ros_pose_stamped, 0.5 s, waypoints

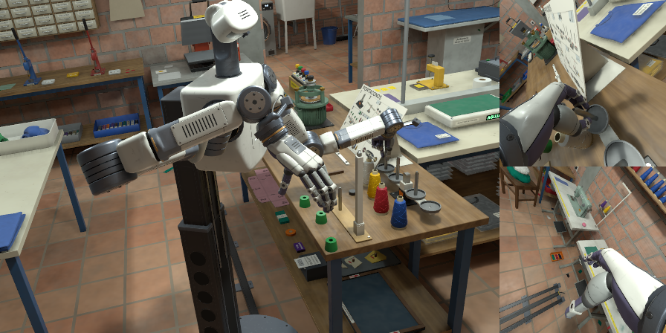R 359 -420 475, 0 -1 -100, 96 -29 0, 96, tips 15 -12 123, 21 106 124, 4 106 125, -13 107 122, -28 104 102. L 481 553 114, 2 0 -100, 35 -94 0, 16, tips 15 -31 124, 24 -62 125, 7 -62 125, -10 -40 66, -22 -39 60. Base. Camera 549 -1262 976, -31 84 -44, 95 30 -10
right_pose: {position: {x: 0.3588, y: -0.4199, z: 0.4752}, orientation: {x: 0.804, y: 0.595, z: -0.002, w: 0.002}}
right_gripper: {position: 0.0960}
right_thumb: {thumb_x: 0.0150, thumb_y: -0.0120, thumb_z: 0.1231}
right_index: {index_x: 0.0211, index_y: 0.1057, index_z: 0.1242}
right_middle: {middle_x: 0.0040, middle_y: 0.1063, middle_z: 0.1253}
right_ring: {ring_x: -0.0125, ring_y: 0.1067, ring_z: 0.1216}
right_little: {little_x: -0.0281, little_y: 0.1044, little_z: 0.1022}
left_pose: {position: {x: 0.4812, y: 0.5530, z: 0.1142}, orientation: {x: 0.984, y: 0.177, z: 0.009, w: 0.001}}
left_gripper: {position: 0.0159}
left_thumb: {thumb_x: 0.0153, thumb_y: -0.0309, thumb_z: 0.1243}
left_index: {index_x: 0.0242, index_y: -0.0619, index_z: 0.1251}
left_middle: {middle_x: 0.0066, middle_y: -0.0618, middle_z: 0.1253}
left_ring: {ring_x: -0.0099, ring_y: -0.0400, ring_z: 0.0659}
left_little: {little_x: -0.0215, little_y: -0.0391, little_z: 0.0597}
base: {forward: 0.0000, left: 0.0000, turn_left: 0.000}

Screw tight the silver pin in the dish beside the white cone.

right_pose: {position: {x: 0.3589, y: -0.4196, z: 0.4755}, orientation: {x: 0.804, y: 0.595, z: -0.002, w: 0.002}}
right_thumb: {thumb_x: 0.0149, thumb_y: -0.0120, thumb_z: 0.1231}
left_pose: {position: {x: 0.4818, y: 0.5509, z: 0.1152}, orientation: {x: 0.921, y: 0.391, z: 0.002, w: -0.001}}
left_thumb: {thumb_x: 0.0154, thumb_y: -0.0309, thumb_z: 0.1242}
left_index: {index_x: 0.0241, index_y: -0.0611, index_z: 0.1250}
left_middle: {middle_x: 0.0066, middle_y: -0.0617, middle_z: 0.1254}
left_ring: {ring_x: -0.0099, ring_y: -0.0401, ring_z: 0.0657}
left_little: {little_x: -0.0209, little_y: -0.0391, little_z: 0.0589}
base: {forward: -0.0001, left: 0.0002, turn_left: 0.000}
